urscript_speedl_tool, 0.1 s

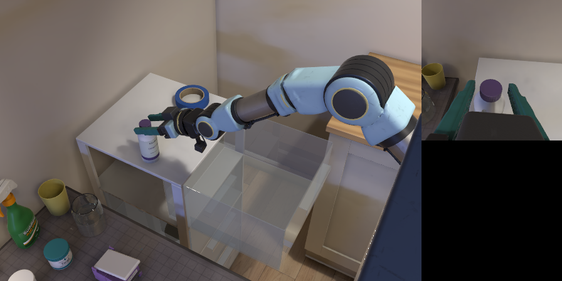R -201 786 872, -77 43 47, 52 1 85, 50. Camera 1796, -2 70 71, 100 3 0

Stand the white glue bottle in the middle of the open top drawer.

speedl(in_tool([-0.003, -0.001, 0.001, -0.01, -0.54, 0.00]), a=5)
rq_move(94)
